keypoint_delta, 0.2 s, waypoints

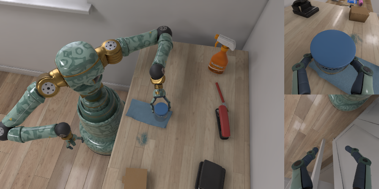R -384 1099 311, 9 99 -13, 84 0 54, 50, tips 0 -31 97, 0 30 97. L 43 898 406, 9 56 -82, -99 0 -10, 57, tips 0 35 96, 0 -33 97. Camera 1829, -4 88 48, 100 5 0

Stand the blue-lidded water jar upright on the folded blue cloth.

R500500500t500500500i500500500 L500505501514499501488499498t500497500i500505499
